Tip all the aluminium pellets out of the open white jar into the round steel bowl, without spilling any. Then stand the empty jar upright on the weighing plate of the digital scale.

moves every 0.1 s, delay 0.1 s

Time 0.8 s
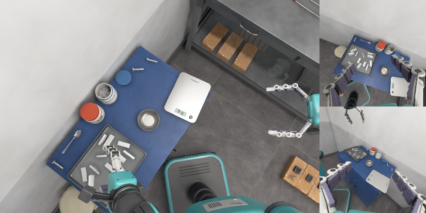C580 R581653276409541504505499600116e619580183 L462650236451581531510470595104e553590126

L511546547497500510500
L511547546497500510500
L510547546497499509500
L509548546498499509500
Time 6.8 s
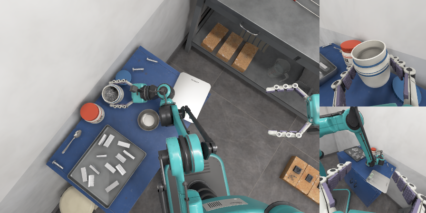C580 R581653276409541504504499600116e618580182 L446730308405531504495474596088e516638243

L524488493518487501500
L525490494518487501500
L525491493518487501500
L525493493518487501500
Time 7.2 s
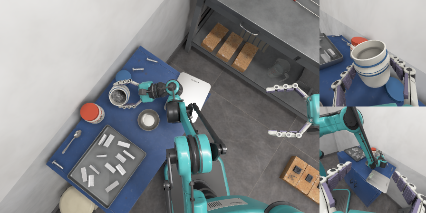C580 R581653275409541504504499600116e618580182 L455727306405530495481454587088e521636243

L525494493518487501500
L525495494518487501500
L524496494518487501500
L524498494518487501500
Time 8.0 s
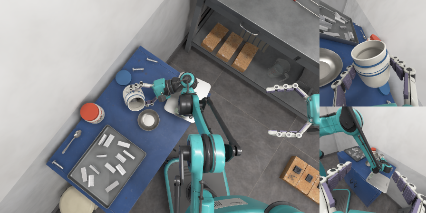C580 R581653275409541504504499600116e618580182 L472726302408532479461423551088e529637244

L512501496511493501500
L506500497506496500500
hold
hold
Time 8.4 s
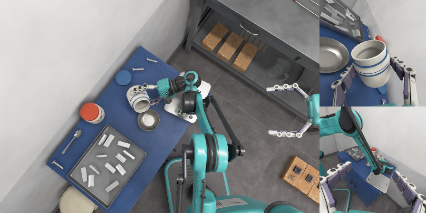C580 R581653275409541504504499600116e618580182 L476727301409534476459417538088e531638244

hold
hold
hold
hold
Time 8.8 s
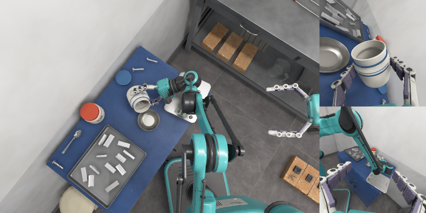C580 R581653275409541504504499600116e618580182 L476727301409534476458417538088e531638244

hold
hold
hold
hold
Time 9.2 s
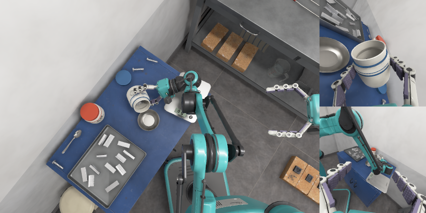C580 R581653275409541504504499600116e618580182 L476727301409534476458417538088e531638244

hold
hold
L499498498504499501500
L499498497508497502500
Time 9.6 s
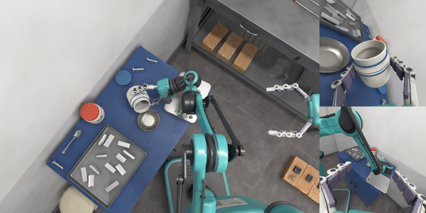C580 R581653275409541504504499600116e618580182 L476727301409534476458417538088e531638244

L498499495514495504500
L498499493518493505500
L498499492521492506500
L498500491522492506500
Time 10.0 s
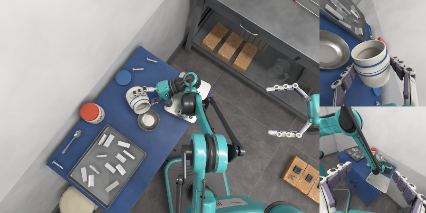C580 R581653275409541504504499600116e618580182 L475727300409534476461410521088e531638244

L499501489521492506500
L500501488520492506500
L501501488520492507500
L502500488519493507500
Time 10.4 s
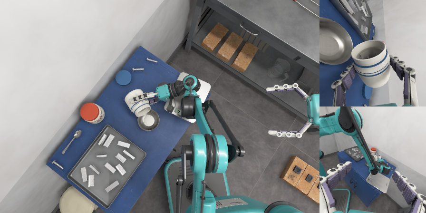C580 R581653275409541504504499600116e618580182 L475728297409533475467406495088e531637244

L502500487518494507500
L502498487518494507500
L502496485517494508500
L502494484516494508500
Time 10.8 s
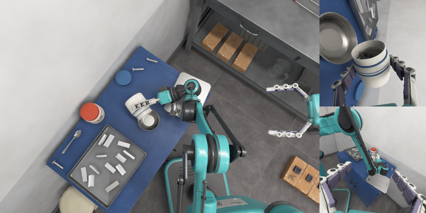C580 R581653275409541504504499600116e618580182 L476729293408530476477407472088e532637244

L500494482515495507500
L498494481515495507500
L498495481514496506500
L500496483512496506500
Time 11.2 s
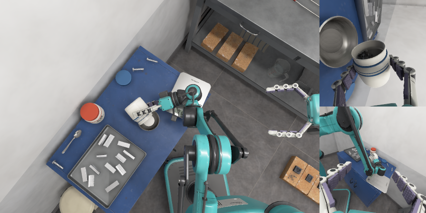C580 R581653275409541504504499600116e618580182 L476727287407526475487412454088e532636243

L502498487510497505500
L504499490509497505500
L504500493508498504500
L504499494507498503500
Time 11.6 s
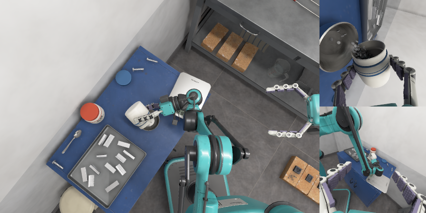C580 R581653275409541504504499600116e618580182 L476727283406523475495418444088e533636243

L504499495506498503500
L504498495506498503500
L505498497506498503500
L506497498506499503500
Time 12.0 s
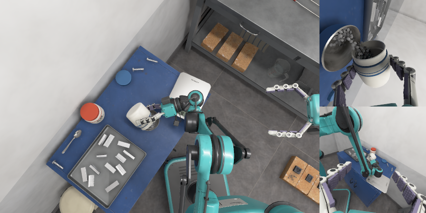C580 R581653275409541504504499600116e618580182 L478727281406522474499422438088e534636243

L507497500506499503500
L507497501506499503500
L507497503506499503500
L507497504506499503500
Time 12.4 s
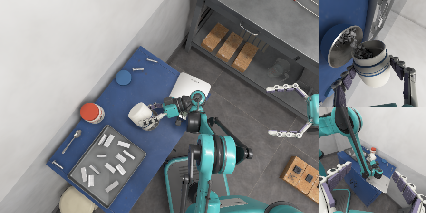C580 R581653275409541504504499600116e618580182 L480727282405520474503426432088e536637243

L506497506506499503500
L505497507506498503500
L502498508507498503500
L500498508506499503500
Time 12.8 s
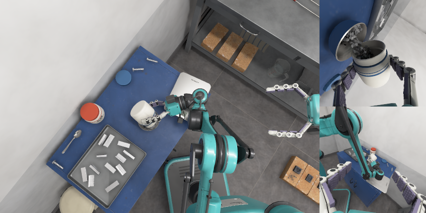C580 R581653275409541504504499600116e618580182 L482726284405518474507432427088e537638244

L497498506506499503500
L495497503506499503500
L492497501507499503500
L490498498507499503500
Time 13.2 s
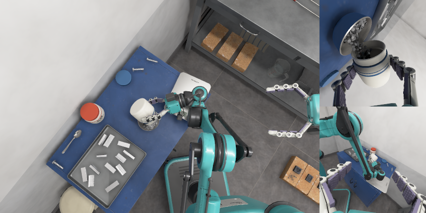C580 R581653275409541504504499600116e618580182 L481726286405517474510437423088e537640244

L489498496506499503500
L490498493506499503500
L492498491507499503500
L494498489507499503500
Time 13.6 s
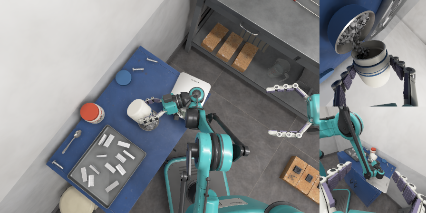C580 R581653275409541504504499600116e618580182 L478726285405515474513444418088e535640245

L496498488508499503500
L496498487508499504500
L497498487509499504500
L499498487509498504500
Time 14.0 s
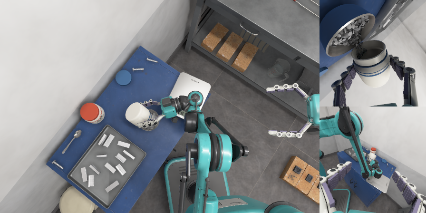C580 R581653275409541504504499600116e618580182 L477726281404513475516452414088e534640244

L503498489511498505500
L506499490514498506500
L508499492517498507500
L509499492519497507500
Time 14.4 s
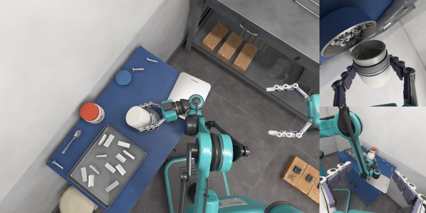C580 R581653275409541504504499600116e618580182 L478726278404511474521466408088e535640245

L510498493519497506500
L509498494518498506500
L508497496516499505500
L506496497513499504500
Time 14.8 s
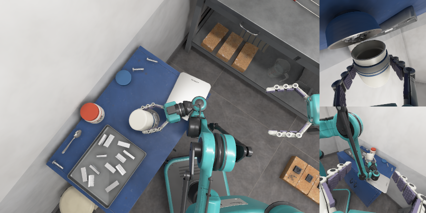C580 R581653275409541504504499600116e618580182 L481726276404509474525488404088e537641245

L504496498509499502500
L502496498506499501500
hold
hold
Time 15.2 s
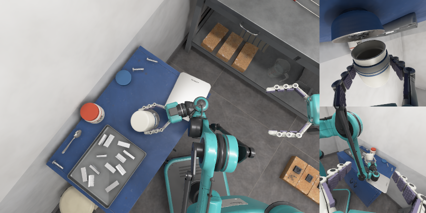C580 R581653275409541504504499600116e618580182 L483725276404509474526500404088e538640244

hold
hold
hold
L500497499496501499500
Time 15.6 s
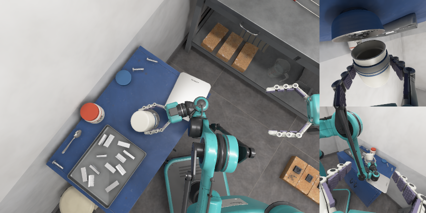C580 R581653275409541504504499600116e618580182 L483725276404509474526500404088e538640244

L500495499490502497500
L501492500479504494500
L503490501470506491500
L506489503463508489500
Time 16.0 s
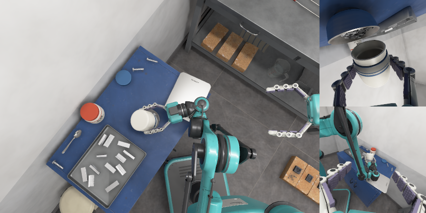C580 R581653275409541504504499600116e618580182 L483724276404510475523484404088e539639244

L508488505460511488500
L511489507459514488500
L514489509460516488500
L517491511460518489500
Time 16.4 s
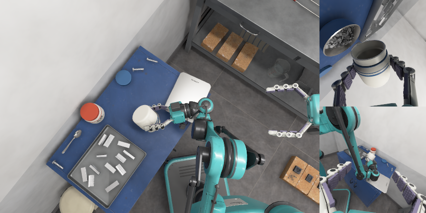C580 R581653275409541504504499600116e618580182 L486720278403514483505440420088e540633241

L519492513460519490500
L521493515461521491500
L524493516461522493500
L526494517461523494500
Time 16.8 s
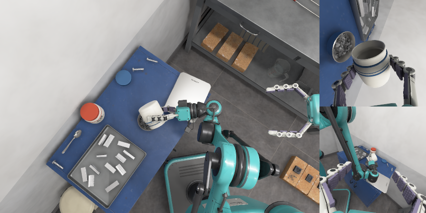C580 R581653275409541504504499600116e618580182 L493718283402522497481411458088e544626237

L528495517461524496500
L529497519462524498500
L530498520463525500500
L531499521463526502500
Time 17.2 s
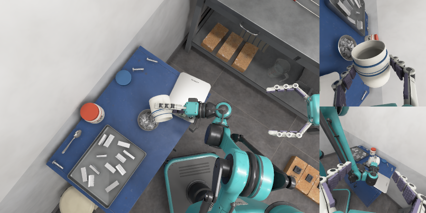C580 R581653275409541504504499600116e618580182 L502717290405529512472404508088e548621233

L532500521463526504500
L533502521463526507500
L534503521464526510500
L534505522464526512500
